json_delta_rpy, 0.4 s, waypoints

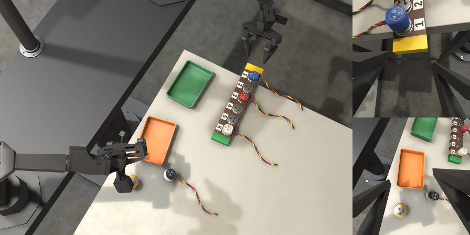R 350 -135 982, -5 60 -80, 81 49 32, 66. L 498 374 833, 23 -58 -78, -92 13 -37, 66. Camera 834 -439 2690, -23 24 -94, 84 54 -7

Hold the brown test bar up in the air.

{"right": {"position": {"x": -0.1, "y": 0.1, "z": 0.1}}, "left": {"position": {"x": -8.7, "y": 6.3, "z": -0.8}, "rotation": {"roll": -4.3, "pitch": -22.5, "yaw": -13.3}}}
